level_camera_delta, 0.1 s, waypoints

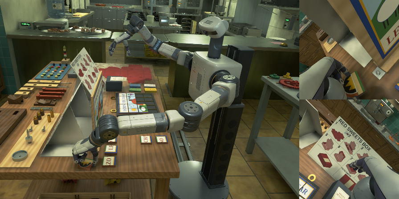R -168 388 1486, 0 100 0, -97 0 -23, 96, tips 15 -12 123, 21 106 124, 4 106 125, -13 107 122, -28 104 102. L -221 650 746, 0 100 0, 98 0 -19, 32, tips 15 -14 124, 15 -77 125, 7 -43 73, -10 -40 65, -21 -39 59. Base. Camera 667, 3 43 90, 100 -6 0

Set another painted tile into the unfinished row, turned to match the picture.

L500499500500499501485t503467492i503532491m500500497r500500497l501500497 B500500500
